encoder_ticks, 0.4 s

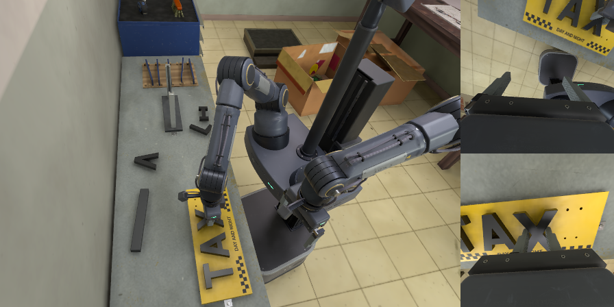R joints -34 60 1 84 -23 50 67, 449 84 44, 0 0 -100, -26 -97 0, 34. L joints -11 -10 -12 120 -23 72 8, 296 289 240, 0 0 -100, 0 -100 0, 110. Torso joints 502. Base. Camera 680 485 919, -37 -54 -75, -88 46 11
1656,2730,2059,3007,1792,2617,2808,34,1919,1930,1916,3411,1782,2866,2135,110,502,0,0,2048

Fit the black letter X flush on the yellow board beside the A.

1658,2729,2058,3012,1791,2613,2807,21,1919,1930,1916,3411,1782,2866,2135,110,502,0,0,2048
